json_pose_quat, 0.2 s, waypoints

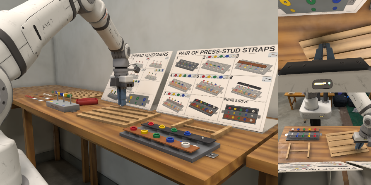R 616 381 38, 0 0 -100, 6 -100 0, 10. Camera 65 -409 212, 63 77 -13, 77 -64 -2
{"arm": {"position": [0.616, 0.381, 0.038], "rotation": [0.001, 1.000, 0.028, -0.001], "gripper": 0.010}}

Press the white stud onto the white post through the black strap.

{"arm": {"position": [0.613, 0.366, 0.059], "gripper": 0.000}}
